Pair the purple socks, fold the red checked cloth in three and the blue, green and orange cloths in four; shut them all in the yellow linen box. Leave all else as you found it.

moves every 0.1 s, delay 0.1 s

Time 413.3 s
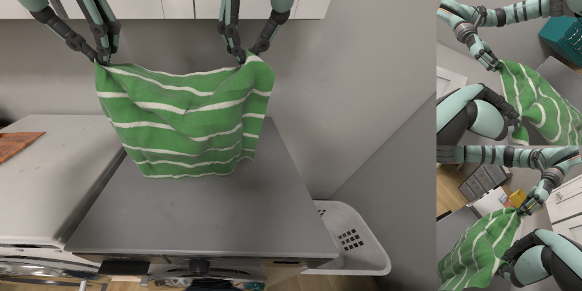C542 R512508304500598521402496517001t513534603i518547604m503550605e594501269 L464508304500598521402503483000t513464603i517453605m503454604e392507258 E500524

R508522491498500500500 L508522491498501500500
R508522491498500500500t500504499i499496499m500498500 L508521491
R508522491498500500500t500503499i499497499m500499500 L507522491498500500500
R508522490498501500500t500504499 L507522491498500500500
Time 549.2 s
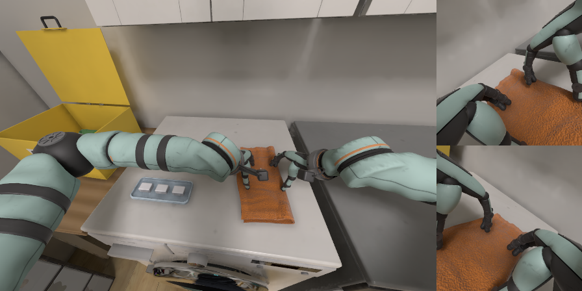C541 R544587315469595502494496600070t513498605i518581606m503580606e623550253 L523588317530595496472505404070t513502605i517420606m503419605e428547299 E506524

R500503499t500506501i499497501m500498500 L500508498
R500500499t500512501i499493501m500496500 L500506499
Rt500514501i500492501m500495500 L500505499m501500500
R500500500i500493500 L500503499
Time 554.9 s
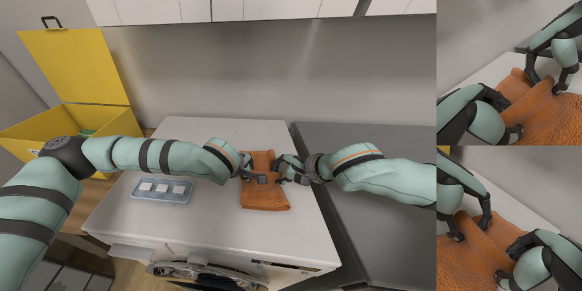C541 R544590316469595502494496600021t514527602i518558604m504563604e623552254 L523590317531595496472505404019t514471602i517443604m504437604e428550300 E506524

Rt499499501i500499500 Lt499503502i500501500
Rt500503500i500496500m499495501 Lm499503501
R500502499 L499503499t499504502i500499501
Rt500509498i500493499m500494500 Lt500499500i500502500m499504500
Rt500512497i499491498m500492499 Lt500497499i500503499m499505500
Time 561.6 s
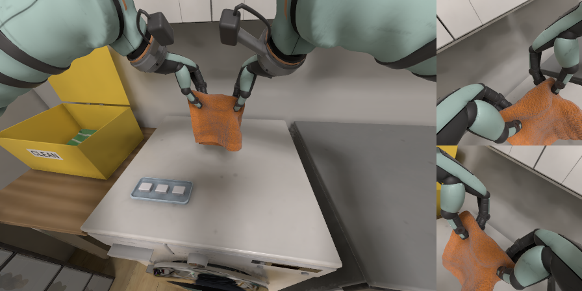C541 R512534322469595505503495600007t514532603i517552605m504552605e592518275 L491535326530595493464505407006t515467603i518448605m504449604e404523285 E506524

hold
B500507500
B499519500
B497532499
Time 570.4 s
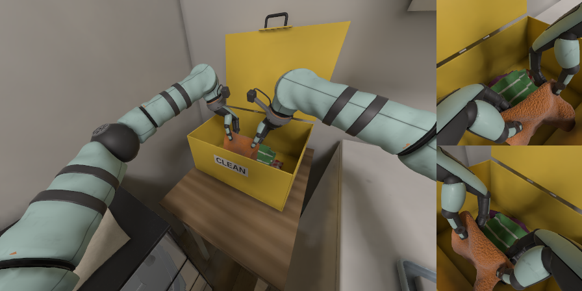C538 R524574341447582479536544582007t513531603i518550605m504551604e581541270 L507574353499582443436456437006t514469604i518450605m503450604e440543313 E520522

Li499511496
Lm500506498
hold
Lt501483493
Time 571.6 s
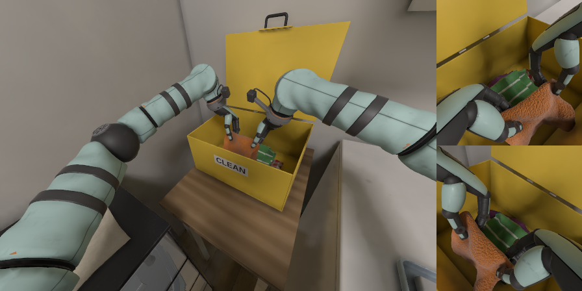C538 R524574341447582479536544582007t513531603i518550605m504551604e581541270 L507574353499582443436456437006t514468604i518450605m503451605e440543313 E520522

R502508498 L500507498
R502509499 L500509499
R502509499 L500509499
R502509498 L500509498
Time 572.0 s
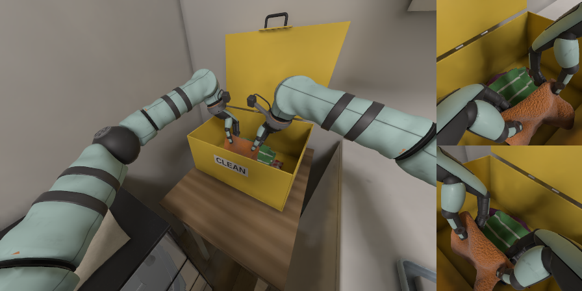C538 R524578341447582479536544582007t513531603i518550605m504551604e581543270 L507578353499582443436456437006t514468604i518450605m503451605e440545314 E520522

R503508498 L501508499
R505505503501501499500 L503505504501500500500
R507503507 L505502508503500499500
R508501509502500498500 L506501510503500499500
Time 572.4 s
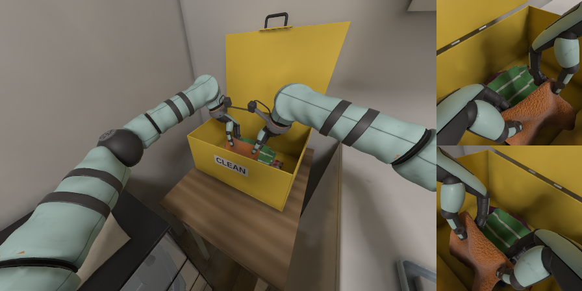C538 R525582343448583480537544582007t513531603i518550605m504551604e582546270 L508582355499583444436456437006t514468604i518450605m503451605e441547314 E520522

R509501510503500498500 L507501510503500499500
R509501509503500498500 L507500510503500498500
R509501509503500498500 L507500509503499498500
R508501508503500498500 L506501508504499498500
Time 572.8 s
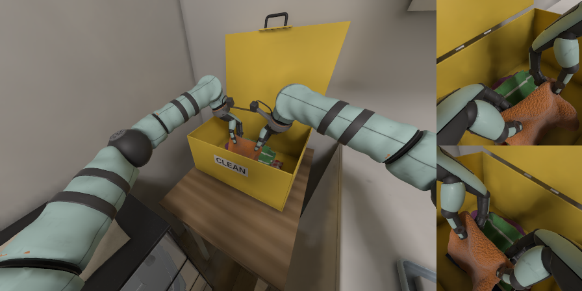C538 R529583348450585483538540583007t513531603i518550605m504551604e580546271 L511583360501585447434460436006t514468604i518450605m503451605e446548314 E520522

R507502507504500497500 L504502508505500498500
R506503507504500497500 L504503508505500498500
R507503507504500497500 L505503507504500498500
R507503507504500497500 L505503507504500497500
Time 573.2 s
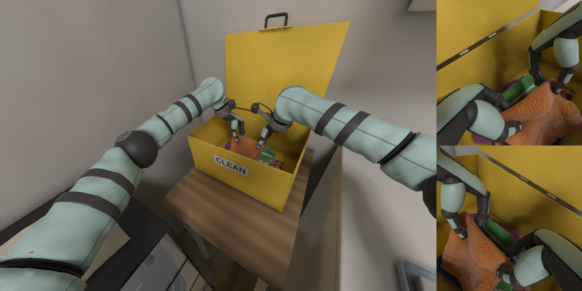C538 R531585352453587487539534585007t514531603i518551605m504551604e578547271 L514585364504588452433466434006t514468604i518450605m503450605e449549314 E520522

R507503507504500497500 L505503507504499497500
R507503507504500497500 L504503507505499498500
R506503506505500497500 L504502507505500498500
R506503506505500497500 L505503508505500497500i499512495
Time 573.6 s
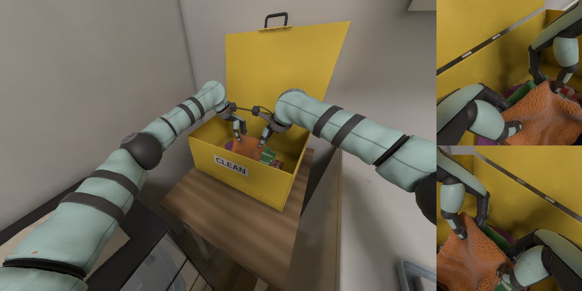C538 R534587356457590492541527587007t514532603i518551605m504551605e577548272 L516587368507590457432473432005t514468604i518449605m503450605e452550314 E520522

R507504507506500497500 L505504508506500496500
R507505508506501496500 L505505508507500496500
R507506507506500495500 L505505508507499496500
R507505507506500496500m500494498 L505504507506499496500
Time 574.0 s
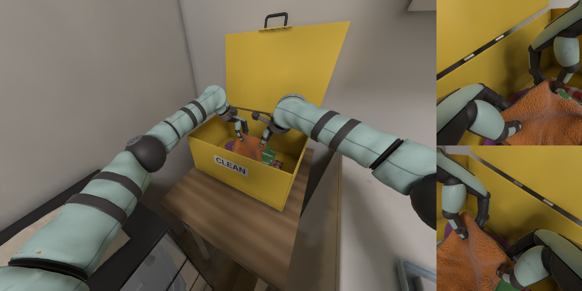C538 R536590360462593499542518589006t514532603i519551605m504551605e576550272 L519590373512593464431482430005t514467603i517449605m503450605e453552313 E520522

R507504506506500496500 L505504506506500496500
R505502503 L503502503
hold
hold
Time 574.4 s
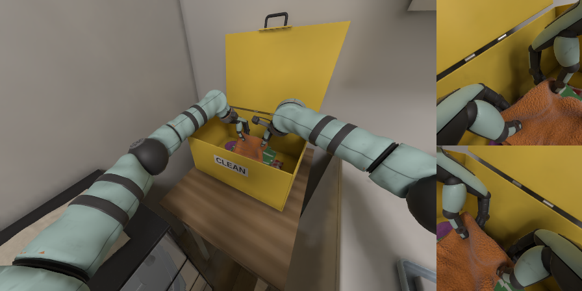C538 R538592363466594505542511590006t514532603i519552605m504551605e576552272 L521593376516594470430489429005t514467603i517449605m503450605e454554313 E520522

L499497498
hold
Lt500486494i500512496
R502499499501500499500 L499498498501499499500t500488495i500511496m501505497
R502499499502501499500 L499498498502499498500t500489496i500510497m501505498
R502499499503501499500t500509497i499491497m500496498 L500499499503500498500t500493497i500508497m501503498
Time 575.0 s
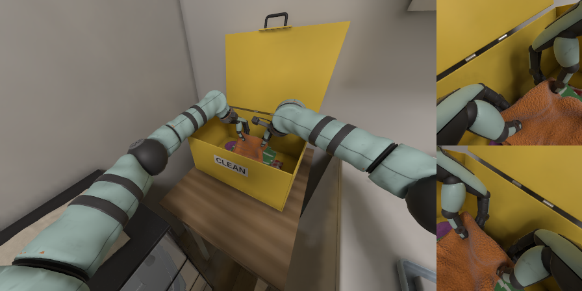C538 R538593364467594506542510590006t514532603i519552605m504551605e576552272 L521593376517594471430490429005t514467603i517449605m503450605e454555313 E520522

R502499499503500498500t499500500i499498499m499500499 Lt499501500i500503499m500500499
Rt499491501i499504500m499504500 L500498499502500499500t498509501i500496500m500495500
R502499498502500499500t498492501i499502500m500502500 L500498499503500498500t498507501i500498500m500498500
R501500499503500499500t498487501i500507500m500508500 Lt498512501i500493500m500492500
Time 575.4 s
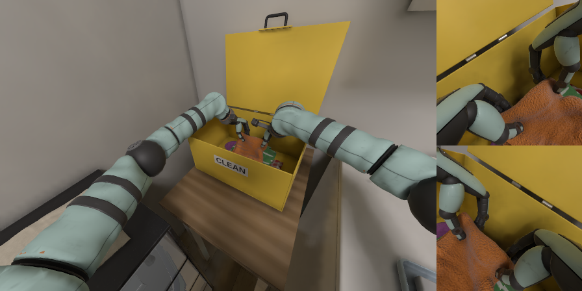C538 R539593364469595509543506590014t514527604i518554605m503554605e577552272 L521593376519595474430494429013t514472604i517446605m504447605e452556313 E520522

R501500499502500498500t499492501i500503500m500503500 L501499498502499498500t498507501i500498500m500498500
R501500499502500498500t500492500i500507500m500507500 L501499498502499498500t499509500i500494500m500493500
R500498499502500499500i500505500m500505500 L500498498502500498500i500494500m500494500
R500492499502500500500 L500492498
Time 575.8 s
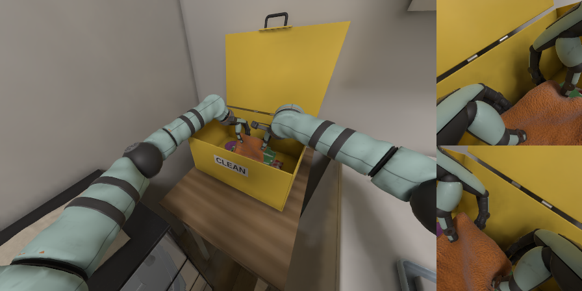C538 R539594365471595512543502590030t512517605i518560605m503560605e578553271 L521594377522595477430498428028t512482605i517441606m504441605e450557313 E520522

R500485498 L500485498501500500500
R500482498501500499500 L500482498501500500500
R500482498 L500482498501500499500
R500483498 L500482498
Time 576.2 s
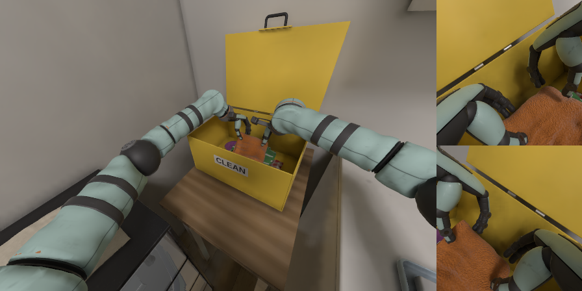C538 R539588365472595514543500590035t513516604i518563605m503563605e578551271 L521588377522595478430500428035t512484604i518437606m503437605e449555314 E520522

R500483498 L500482497
R498481493499500501500 L497482492499500501500
R494480487498500502500 L494481487498500502500e493488501
R493480485497500502500 L492480485497500502500
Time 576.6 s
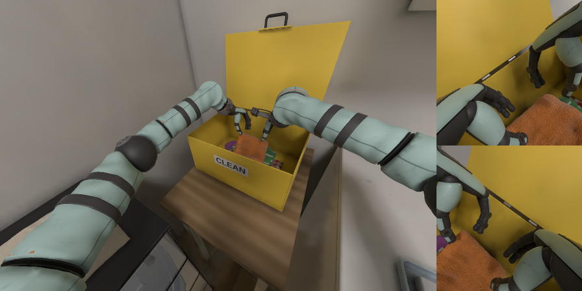C539 R538581363471595513543501590035t513516604i518563605m503563605e578547271 L520581375522595477430499428035t512485604i518437606m503437605e447552314 E520522

R492481485497500502500 L492479485497500502500
R492481486497500502500e499488499 L492481486496500503500
R492481486496500503500 L492481486496500503500
R493480486496500503500 L492480485497500502500
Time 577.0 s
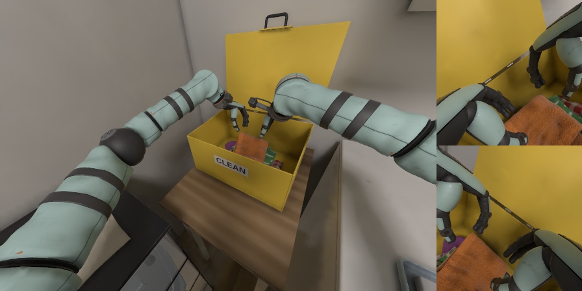C538 R535573358468594508543507590035t513515604i518563605m503563605e580542270 L517573370518594472431493428035t512485604i518437606m503437605e442547314 E520522

R493481486496500502500 L493481485497500502500
R493480486497500502500 L492480486496500503500
R492480485497500503500 L492480485496501503500
R491481483497500503500 L491481483497501502500
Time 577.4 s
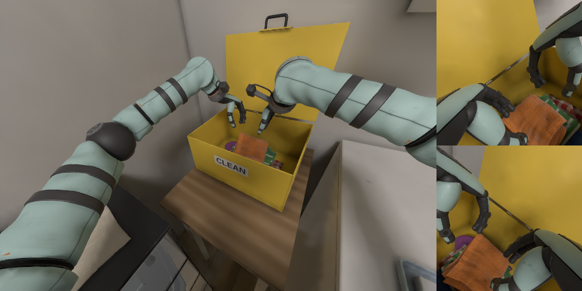C538 R531565352464593503543513589035t513515604i518563605m503563605e581537270 L513565364515593468431486429035t512485604i518437606m503437605e438542313 E520522

R490480482497500502500 L490480482497500502500
R490480481497500502500 L489480481497500502500
R490480481497500502500 L489480481497500502500
R490481481497500502500 L490480481497500502500
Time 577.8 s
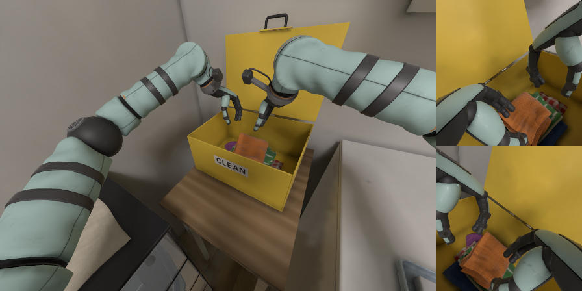C538 R527557344461592499542518589035t513515604i518563605m503563605e582532268 L509557356512592464431482430035t512485604i518437606m503437605e433537312 E520522

R489480481497500502500 L490481481497500502500
R489480481497500502500 L490480481497500502500
R490481482497499502500 L490481482497500502500
R495488488 L494488488
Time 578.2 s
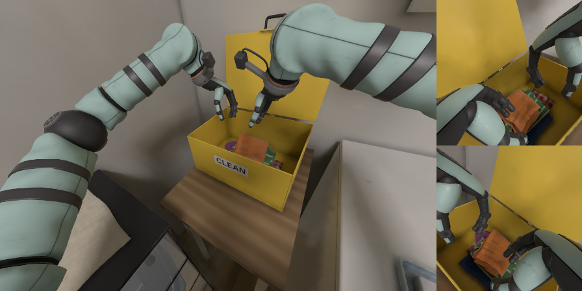C538 R521549337459591496542523588035t513515604i518563605m503563605e581526267 L504549348510591460432477430035t512485604i518437606m503437605e428532310 E520522

R499496495499500500500
hold
L501499499499500500500
hold
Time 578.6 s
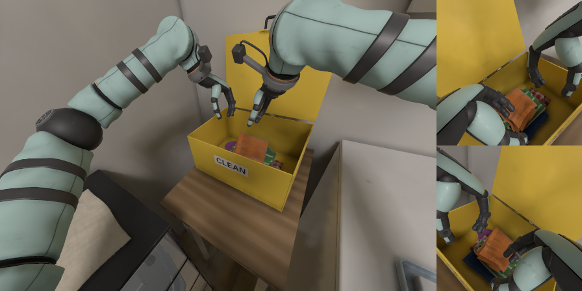C538 R521548335458591494542525587035t513515604i518563605m503563605e581524266 L503548347509591459432475431035t512485604i518437606m503437605e427531309 E520522

hold
hold
hold
L502499499
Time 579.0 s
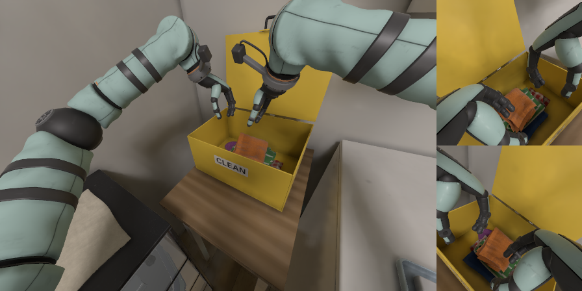C538 R521548335458591494541525588035t513515604i518563605m503563605e581524267 L503547347509591459432475431035t512485604i518437606m503437605e427530309 E520522

R502498498 L503499498
hold
hold
hold
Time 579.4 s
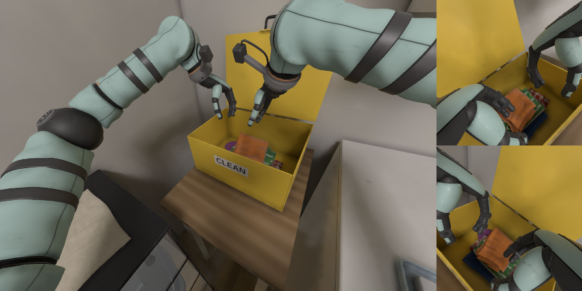C538 R521548335458591494541525588035t513515604i518563605m503563605e581524266 L503548347509591458432475431035t512485604i518437606m503437605e427531309 E520522

R505498495501499499500t500499500i500501500m500501500 L499491498506500500500
R510498491503498498500t500497500i500503500m500503500 L499485497511499499500t500501500m500499500
R512497488504497498500 L499482496513498499500
R512497488503497497500 L499482495513498499500i500499500
